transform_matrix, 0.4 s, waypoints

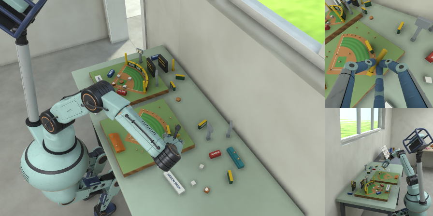R 313 -435 102, 55 52 -65, 18 -83 -52, 4, tips 0 -16 146, 7 5 145, -4 4 146. Base. Camera -184 -1012 1154, 41 54 -74, 79 -61 -1
matrix: 0.815 0.177 0.551 0.313 -0.173 -0.834 0.525 -0.435 0.552 -0.523 -0.649 0.102; gripper: 0.004; thumb: 0.000 -0.016 0.146; index: 0.007 0.005 0.145; middle: -0.004 0.004 0.146
base: 0.000 0.000 0.000

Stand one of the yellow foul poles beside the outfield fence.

matrix: 0.466 0.530 0.709 0.302 -0.040 -0.788 0.615 -0.427 0.884 -0.315 -0.346 0.102; gripper: 0.000; thumb: 0.000 -0.007 0.142; index: -0.002 -0.001 0.139; middle: 0.005 -0.003 0.139
